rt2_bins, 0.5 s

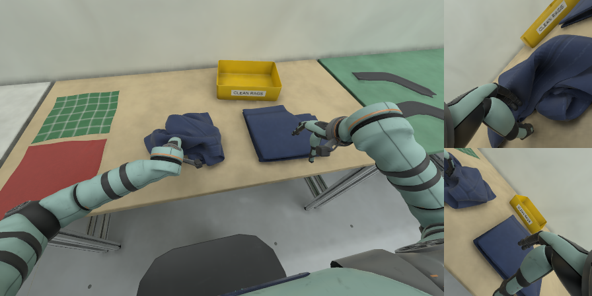R 361 -317 139, 0 0 -100, 100 0 0, 81, tips 13 -10 103, 18 89 104, 3 90 105. L 485 56 19, 20 0 -98, -98 0 -20, 36, tips 13 -15 104, 18 -63 105, 4 -64 105. Base. Head -12 49. Camera 120 -17 534, 57 -13 -81, -20 -98 2

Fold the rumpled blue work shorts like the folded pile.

0 128 128 128 128 128 128 0 128 128 128 128 128 128 128 128 128 128 128 125 128 145 128 139 128 128 128 128 128 128 128 128 129 128 128 128 128 128
